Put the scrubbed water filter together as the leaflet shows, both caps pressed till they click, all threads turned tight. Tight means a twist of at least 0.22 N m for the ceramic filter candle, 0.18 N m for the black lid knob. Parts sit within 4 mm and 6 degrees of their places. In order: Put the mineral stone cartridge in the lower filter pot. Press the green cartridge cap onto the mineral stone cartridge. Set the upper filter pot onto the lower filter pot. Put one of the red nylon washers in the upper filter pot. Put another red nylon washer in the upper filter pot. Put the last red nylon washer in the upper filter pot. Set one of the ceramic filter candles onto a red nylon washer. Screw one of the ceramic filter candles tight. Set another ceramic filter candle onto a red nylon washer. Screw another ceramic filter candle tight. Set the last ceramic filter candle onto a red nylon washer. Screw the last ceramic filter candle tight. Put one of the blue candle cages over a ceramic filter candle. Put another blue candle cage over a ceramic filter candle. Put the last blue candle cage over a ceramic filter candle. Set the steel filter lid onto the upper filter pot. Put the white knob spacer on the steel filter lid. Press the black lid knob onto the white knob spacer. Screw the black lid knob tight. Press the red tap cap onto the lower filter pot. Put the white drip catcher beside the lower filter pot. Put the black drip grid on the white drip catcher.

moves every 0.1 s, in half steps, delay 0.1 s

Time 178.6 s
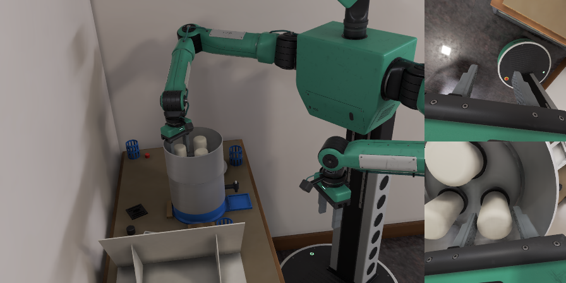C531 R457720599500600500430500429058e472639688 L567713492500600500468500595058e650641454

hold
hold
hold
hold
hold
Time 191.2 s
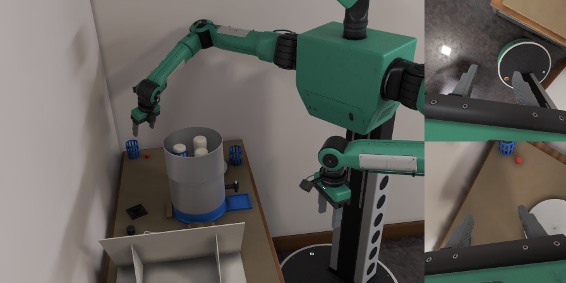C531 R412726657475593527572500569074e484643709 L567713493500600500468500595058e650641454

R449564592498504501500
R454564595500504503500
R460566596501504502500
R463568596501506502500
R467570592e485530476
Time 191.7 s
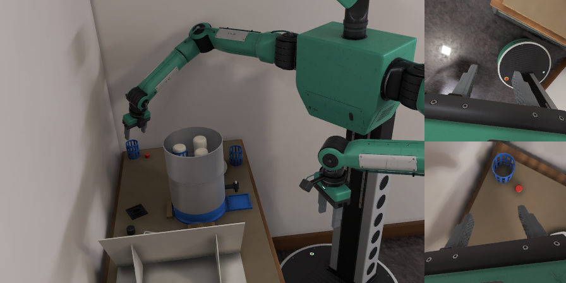C531 R399744683476593528575500566074e483647707 L567713493499600500468500595058e650641454

R471568584500502503500e484536474
R480558561498502501500
R487542534
R495524512
R501506502501500502500
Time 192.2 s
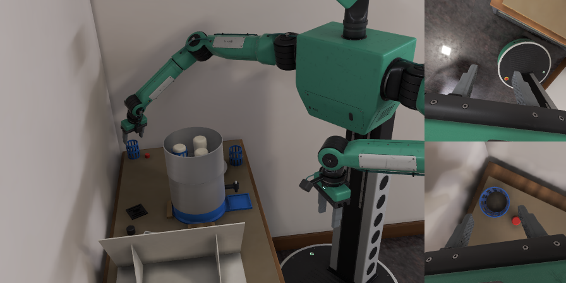C531 R392760700477593528577500564074e479653702 L567713493500600500468500595058e651641454

hold
hold
hold
hold
R503498497
R502498496
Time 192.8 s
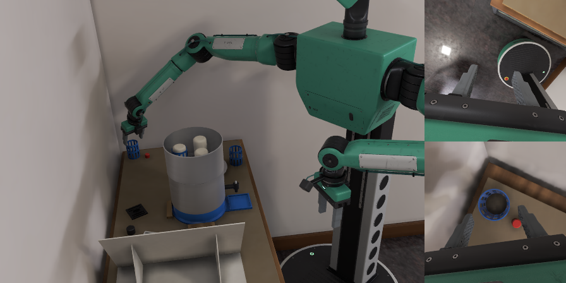C531 R392760700476593528577500564074e479654702 L567713493500600500468500595058e650641454

hold
hold
hold
R499516508
R493538516
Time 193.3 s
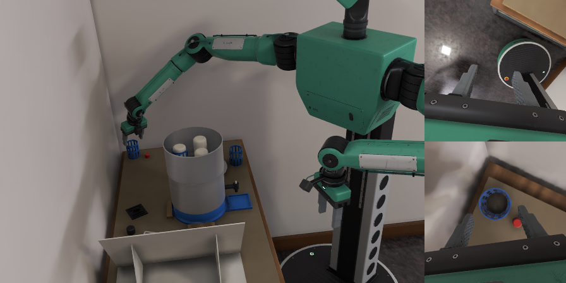C531 R392762700476593528577500564074e479655700 L567713493500600500468500595058e650641454

R490546516
R492540512
R497522505
R501504502
hold
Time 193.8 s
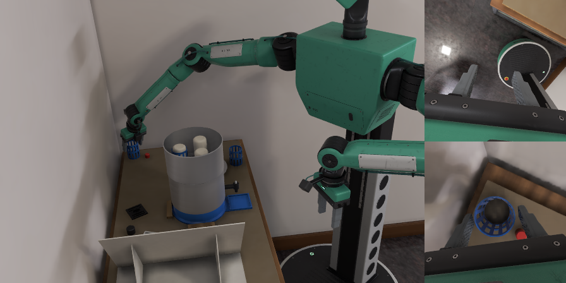C531 R390771703476593528577500564074e476661694 L567713493500600500468500595058e650641454

R503496500500500500460
R503496500500500500460
R503496500500500500460
R503496500501500502460
R503496500501500502490
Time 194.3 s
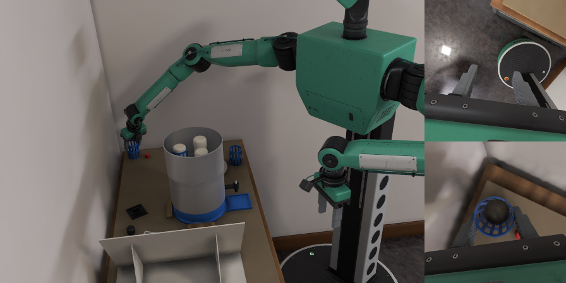C531 R390771703476593529577500564057e476661694 L567713493500600500468500595058e650641454

R504496499500500500490
R504496499500500500490
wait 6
R503496500
hold
hold
R505480493
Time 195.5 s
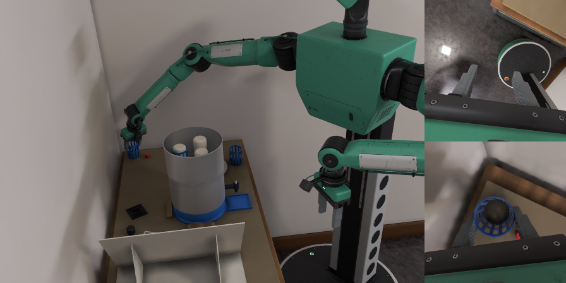C531 R390771703476593529577500564057e476661694 L567713493500600500468500595058e650641454

R509464482
R516452453
R526446424
R530440402
R533438392
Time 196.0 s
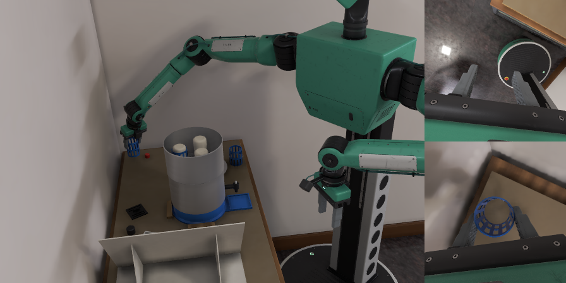C531 R393760691476593529577500564057e478652700 L567713493500600500468500595058e651641454

R533438387499502498500
R535436385e489476486
R535436385
R536436387
R536438387
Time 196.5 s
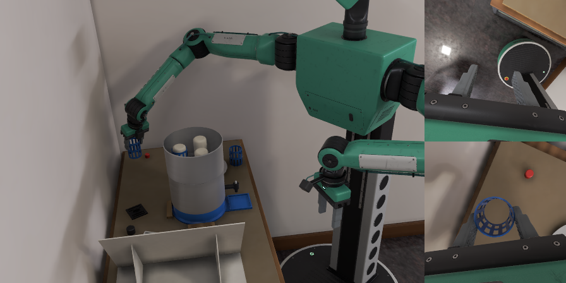C531 R401745664476593528577501563057e478647700 L567713493500600500468500595058e650641454

R536438387
R538438386
R538436386
R539436387e474476441
R540438389e475472435
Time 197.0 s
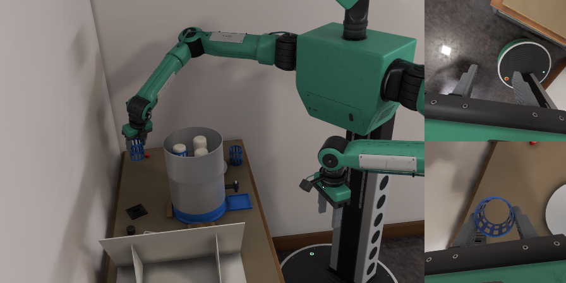C531 R410729634476593529577500563057e473643690 L567713493500600500468500595058e650641454

R539436390e475476430
R541436390e477480425
R543434392500502500500e479474419
R546434392
R550436394
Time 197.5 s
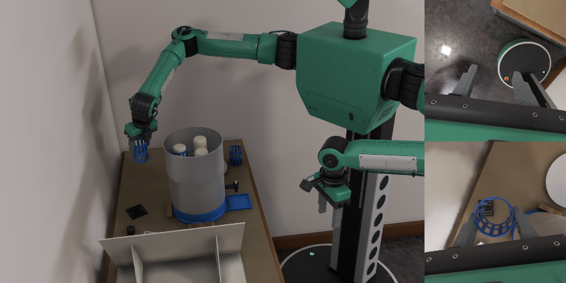C531 R420712604476593529578500563057e467636673 L567713493500600500468500595058e650641454

R554436396
R560438401
R569440404
R578446406e502472415
R586450410e507470414
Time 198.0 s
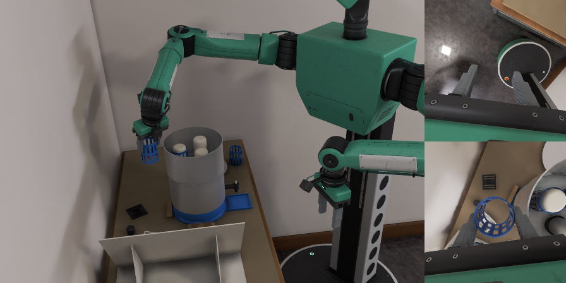C531 R437695574476593529578500563057e465628648 L567713492500600500468500595058e650641454

R593456415e509476414
R597466417e512484414
R600472420e517484411
R603474420
R604476422e528480409
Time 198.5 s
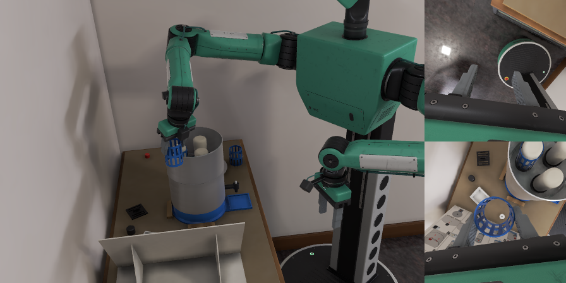C531 R462685551476593529578500563057e469622626 L567713492500600500468500595058e650641454

R605478420e540464402
R604478422500502500500e546468402
R604480424e547482406
R602482426e552484410
R597482430e562472412
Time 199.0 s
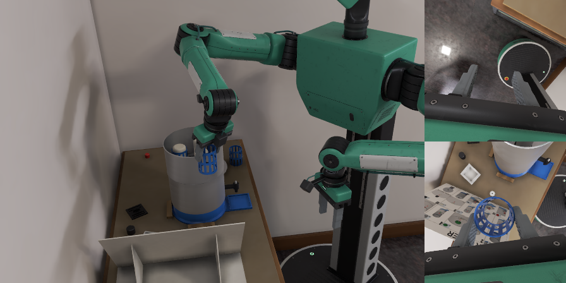C531 R490680530477593530579500562057e481614601 L567713492499600500468500595058e651641454

R577486446e553478433
R552490465
R524494485
hold
hold
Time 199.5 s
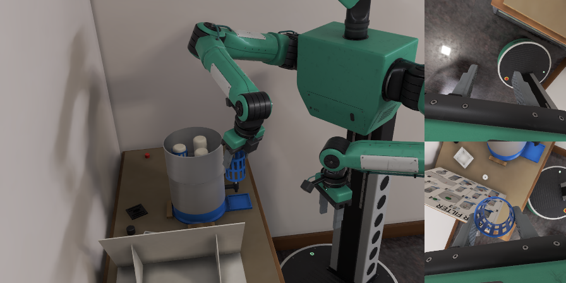C531 R505677519477593530579500562057e489611591 L567713492499600500468500595058e650641454

hold
hold
hold
R502500506
hold
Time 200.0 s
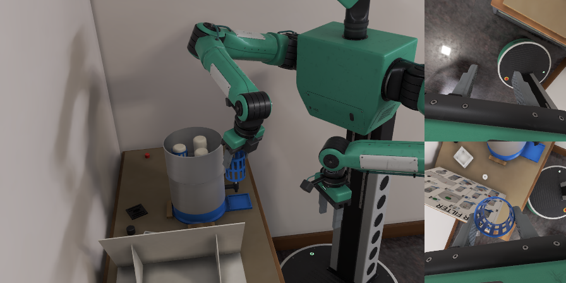C531 R505678519477593530578500562057e489611591 L567713492499600500468500595058e651641454

hold
R499498506
hold
hold
B500500499
B500502492
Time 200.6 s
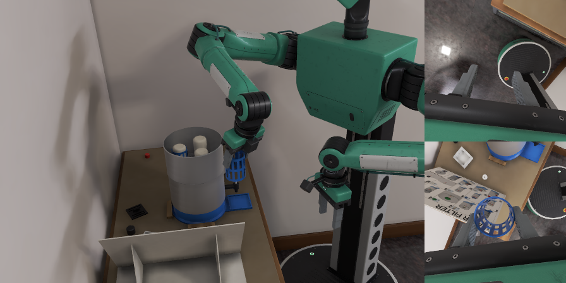C531 R505678519477593530579500562057e489611591 L567713492499600500468500595058e650641454

B501504481
B501506469
B502507459
B502509449
B503510441
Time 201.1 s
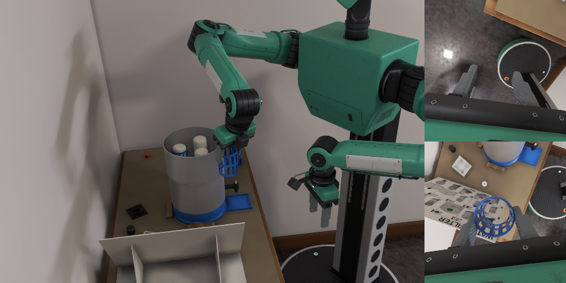C531 R499678527479593532583500555057e489611600 L558713495499600500476500597058e638641450

B503512433
B503513428
B503514423
B504514420
B504514419
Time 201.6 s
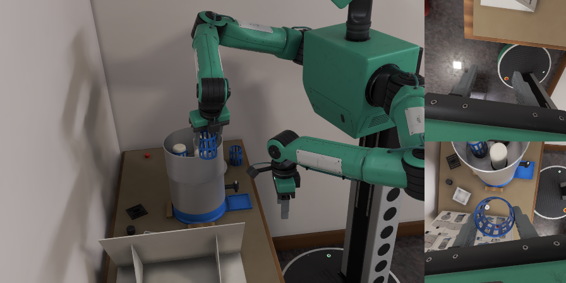C531 R484678553488593536595500533057e492611626 L533713507500600500501500600058e599641444

B504514420
B504514422
B503513425
B503512430
B503511437
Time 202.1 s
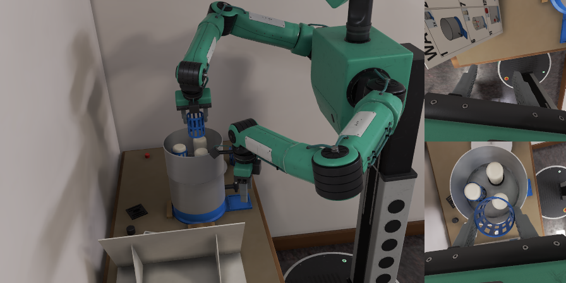C531 R475678591500593538600500501057e507611660 L507713532500600500532500595058e547641452

B502510445
B502509453
B502507464
B501504475
B500502486
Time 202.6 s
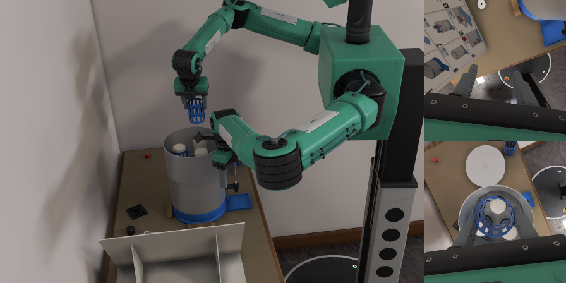C531 R475678612506593537599500484057e518611673 L497713548500600500548500588058e524641461

hold
hold
hold
hold
hold
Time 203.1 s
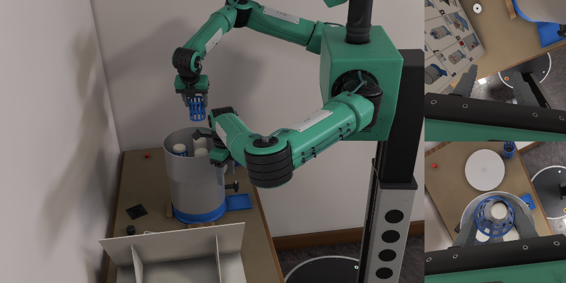C531 R476678613507593537598500482057e518611673 L496713549500600501550500587058e523641462

hold
hold
R504510499
R503526497
R503544495
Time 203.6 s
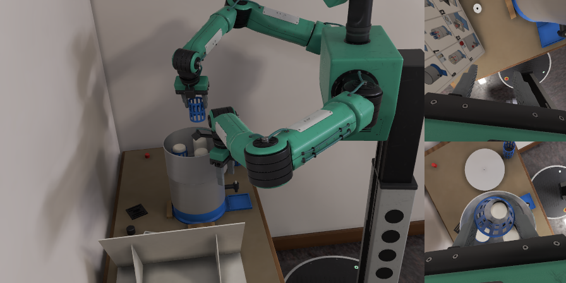C531 R476681613507593537598500482057e518612673 L496713549500600500549500587058e523641462

R502554493
R501550494498498501500
R502536499
R504516502
hold
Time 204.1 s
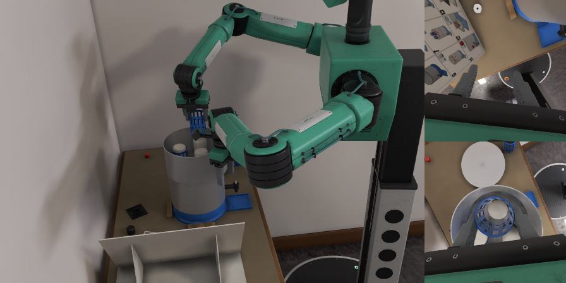C531 R475692612506593537599500483057e516618672 L496713549500600500549500587058e523641462

R503498503
hold
hold
hold
R503498503
R502498506
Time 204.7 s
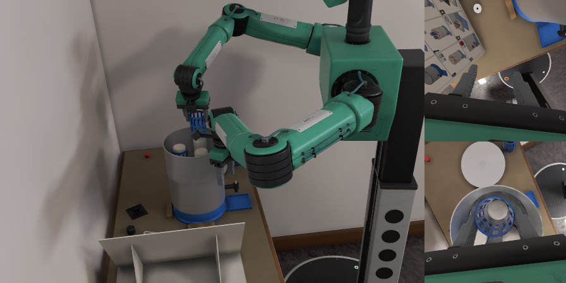C531 R475692612506593537599500483057e516618672 L496713549500600500549500587058e523641462

hold
hold
hold
R504516502
R507534502
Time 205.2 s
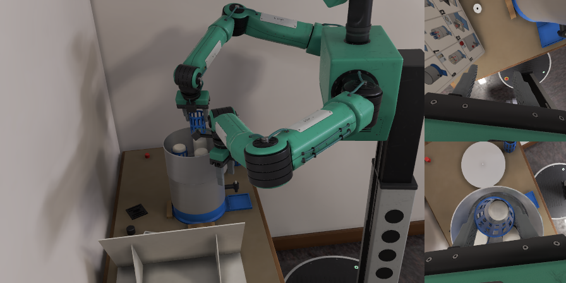C531 R475693612506593537599500483057e516619672 L496713549500600500549500587058e523641462

R507550502
R503558503
R503564503
R501562502
R501558502
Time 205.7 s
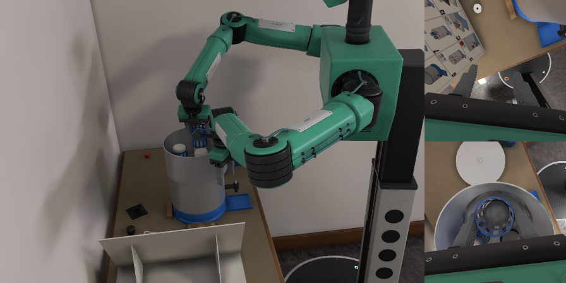C531 R476707612507593537599500483057e514626671 L496713549500600500549500587058e523641462

R504556502
R504546502
R504534502
R501516502
hold
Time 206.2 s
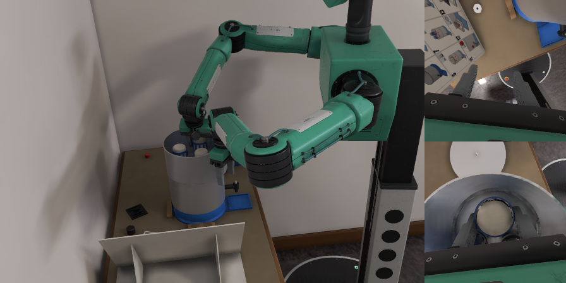C531 R476719612507593536599500483057e513634670 L496713549500600500549500587058e523641462

hold
R504500502
R503500503500500500511
hold
hold
hold
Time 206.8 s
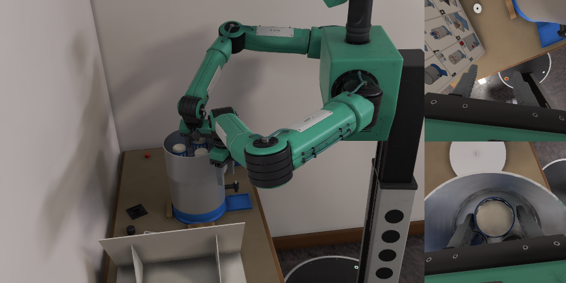C531 R476720612507593537599500483068e512634670 L496713549500600500549500587058e523641462

R504496502
hold
hold
hold
R501478502
R503454503e503474500
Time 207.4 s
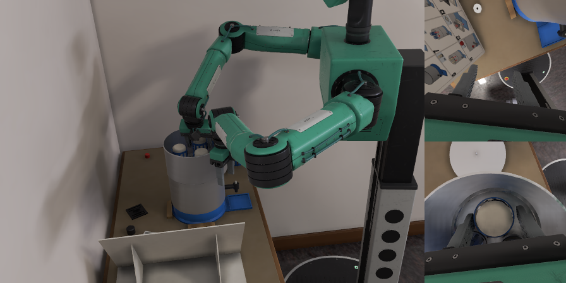C531 R476719612507593537599500483068e513634670 L496713549500600500549500587058e523641462

R505428503500502500500e507458505
R510412509500504500506e510450512
R520416527500506500500
R532436548500506500500
R549472571500508500500
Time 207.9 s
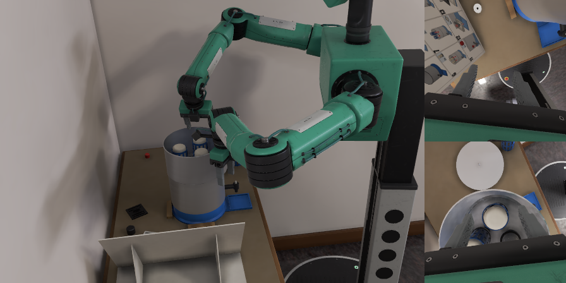C531 R479699617508593536598500480074e516621678 L496713549500600501549500587058e523641462

R561506590500510500500
R569532596499510498500
R572546593499510498500
R574554589500510500500e536518584
R573554588502510499500e537518576
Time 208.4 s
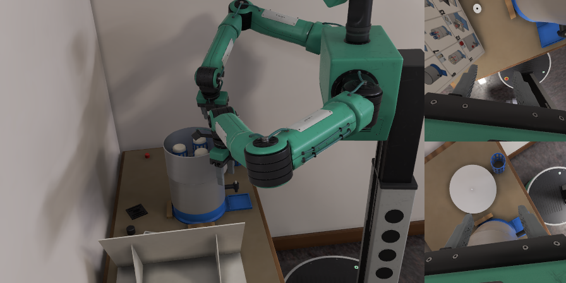C531 R497707641510593535596500471074e525622702 L496713549500600500549500587058e523641462

R569562583502510499500e537528573
R564572580500508500500e536536566
R547588573500506500500e528546552
R530600564e518554537
R513610554e508560522
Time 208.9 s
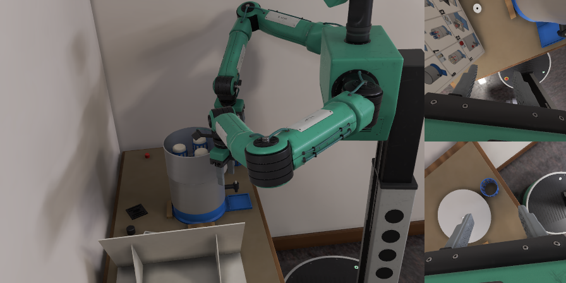C531 R510728661513593534594500465074e534632718 L496713550500600500549500587058e523641462

R501612546e499564506
R495610541e502578509
R494604536e508588509
R497582528e507566505
R501558520
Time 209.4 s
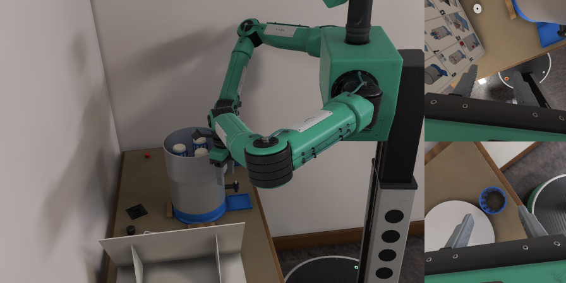C531 R509756671513593534594499465074e535651721 L496713550500600500549500587058e523641462

R500526510
hold
hold
R503498500
hold
hold
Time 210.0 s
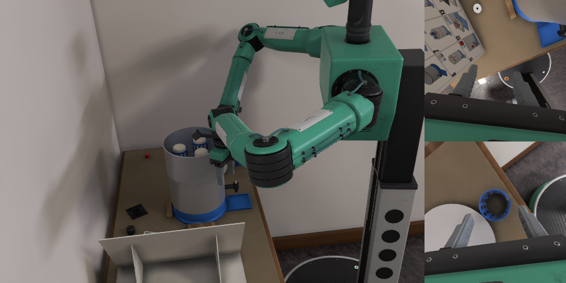C531 R509760673513593534594500465074e536653721 L496713550500600500549500587058e523641462

R502498499
hold
hold
R502500499
hold
hold
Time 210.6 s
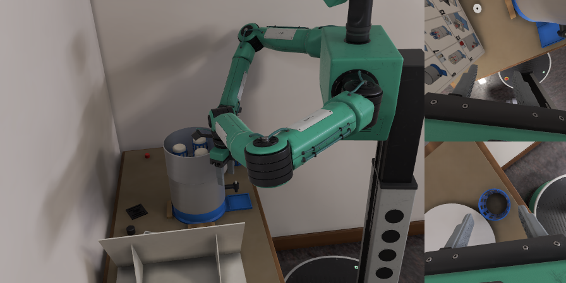C531 R509760672513593534594500465074e536653721 L496713549500600500549500587058e523641462

R505520509
R510540518e509536505
R512548521e517548512
R510542518e514540507
R506524511e506522501
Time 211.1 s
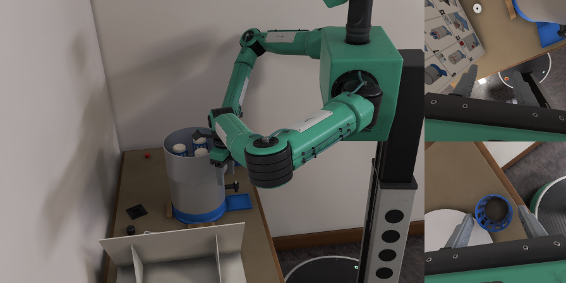C531 R510769676513593534594500465074e538661722 L496713550500600500549500587058e523641462

R503508503e502510499
hold
R502498499500500500460
R503498500500500500460
R503498500500500500460
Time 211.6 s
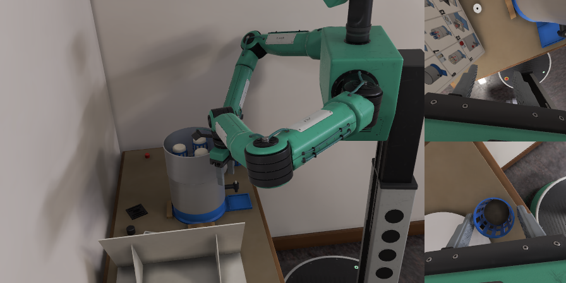C531 R510770676513593534594500465058e539662722 L496713549500600500549500587058e523641462

R503498500500500500490
R501498502500500500490
R501498502500500500490
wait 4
R499482496500502500500
R497460490500506500500
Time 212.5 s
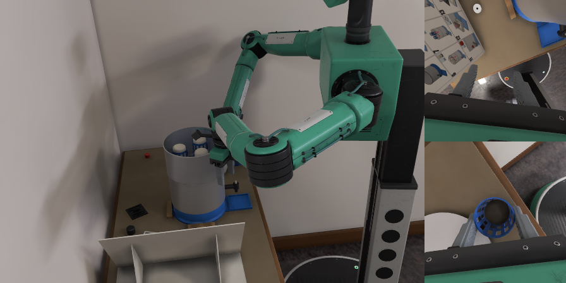C531 R511770676513593534594500465058e539662722 L496713550500600500549500587058e523641462

R490436475500518500500
R480420460500532500500
R472404445500542500500
R469396437500550500500
R466392434500556500500e471458472
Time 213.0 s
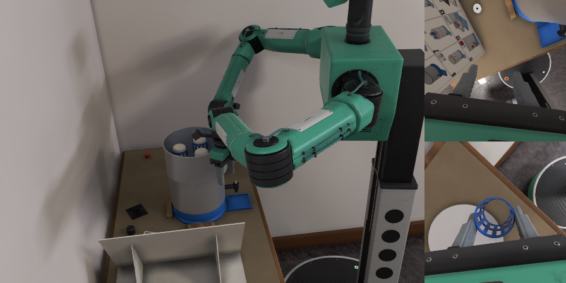C531 R504747665523593528578500438058e535653720 L496713549500600500549500587058e523641462

R469390435500560500500
R472388435500560500500
R474388434500562500500
R476390434499564498500
R480388436499564498500
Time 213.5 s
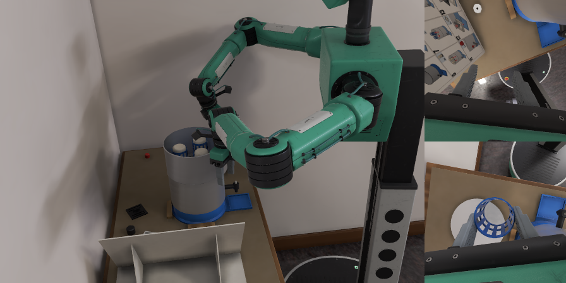C531 R496718647535593512532500405058e530642714 L496713549500600500549500587058e523641461

R486384436500564500500
R490384435500564500500e492446481
R497388430500564500500
R498400419500560500500
R488428401499558498500
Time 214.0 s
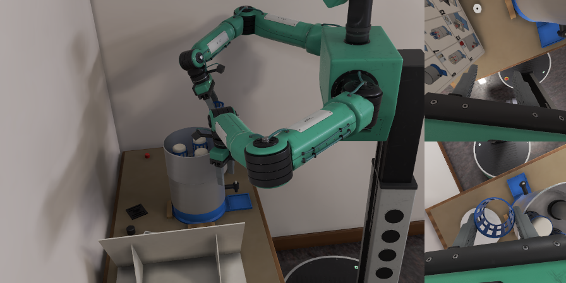C531 R493689629536593491474500403058e528628709 L496713550500600500549500587058e523641462

R471454386499554498500
R459482381500550500500
R453500383498544501500
R454518398498530501500
R460528414498516501500
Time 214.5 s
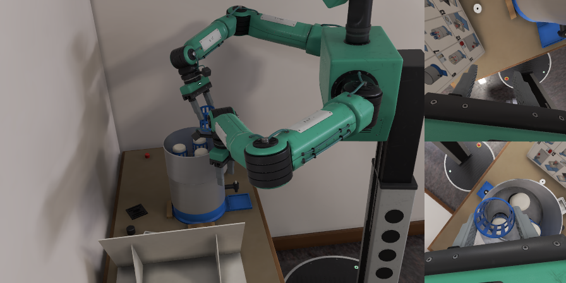C531 R482685598530593477437501422058e518626689 L496713549500600500549500587058e523641462

R471536441
R484538469
R494526489
hold
hold
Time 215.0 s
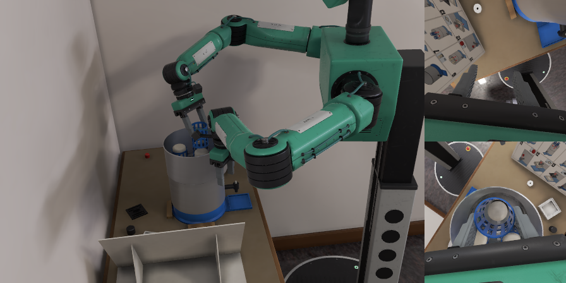C531 R478692589529593475435500424058e515631680 L496713549500600500549500587058e523641462

hold
R503516503
R503536503
R503552503
R503558503
